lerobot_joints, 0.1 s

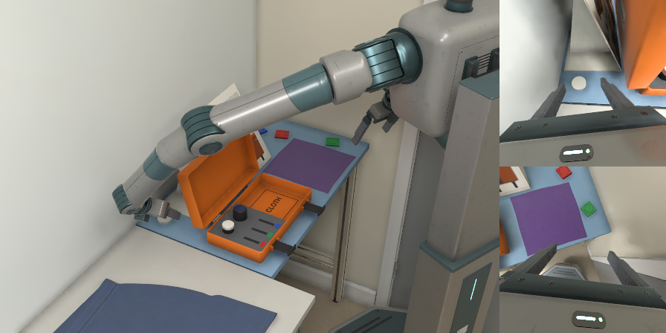R joints -11 -1 -24 135 -15 -101 16, 401 -116 143, 42 0 -91, 0 -100 0, 128. L joints 55 64 -119 46 10 55 49, 514 622 62, 42 -56 -72, -80 -60 0, 88. Torso joints 942. Base. Camera -927 1267 1337, 68 -45 -58, -56 -83 0
{"right_j1.pos": -11.4, "right_j2.pos": -1.0, "right_j3.pos": -23.8, "right_j4.pos": 135.4, "right_j5.pos": -14.8, "right_j6.pos": -101.4, "right_j7.pos": 15.9, "right_grip.pos": 100, "left_j1.pos": 54.6, "left_j2.pos": 64.2, "left_j3.pos": -119.0, "left_j4.pos": 45.7, "left_j5.pos": 10.4, "left_j6.pos": 54.6, "left_j7.pos": 49.4, "left_grip.pos": 69, "t1.pos": 942.3, "forward.pos": 0.0, "left.pos": 0.0, "turn_left.pos": 0.0}

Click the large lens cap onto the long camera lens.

{"right_j1.pos": -11.4, "right_j2.pos": -1.0, "right_j3.pos": -23.8, "right_j4.pos": 135.3, "right_j5.pos": -14.9, "right_j6.pos": -101.5, "right_j7.pos": 15.9, "right_grip.pos": 100, "left_j1.pos": 56.5, "left_j2.pos": 63.3, "left_j3.pos": -119.0, "left_j4.pos": 49.2, "left_j5.pos": 9.2, "left_j6.pos": 50.3, "left_j7.pos": 51.0, "left_grip.pos": 69, "t1.pos": 942.2, "forward.pos": 0.0, "left.pos": 0.0, "turn_left.pos": 0.0}
